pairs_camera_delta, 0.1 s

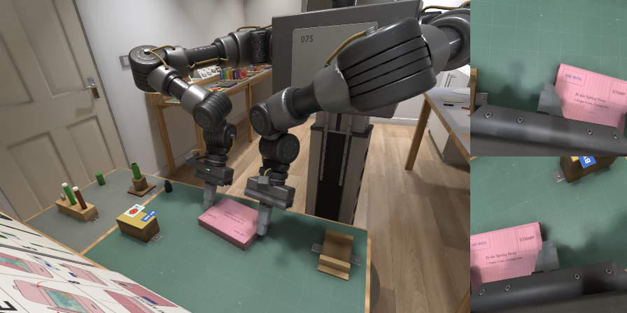R -79 140 684, -18 98 13, -79 -22 57, 0. L 65 180 581, -18 97 13, -80 -22 56, 0. Camera 1265, -8 -88 -46

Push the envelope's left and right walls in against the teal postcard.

R: position x=-4 y=-11 z=+1 rotation rx=-0.4 ry=+1.4 rz=+0.6 grip=+24 | L: position x=+3 y=-5 z=-9 rotation rx=+0.2 ry=+2.2 rz=+1.1
